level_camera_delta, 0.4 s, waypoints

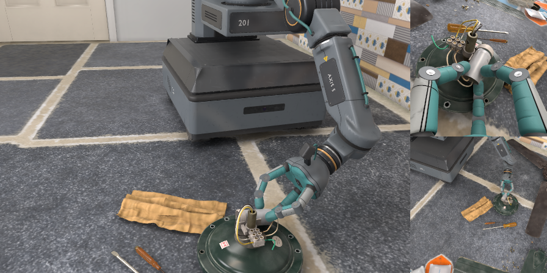R 120 432 546, -78 44 -44, -38 22 90, 23, tips 0 -23 145, 11 6 142, -20 11 145. Camera 527, 0 45 89, 100 -1 0

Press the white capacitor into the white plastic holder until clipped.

R490492498496499483485t499523488i498498500m522475481
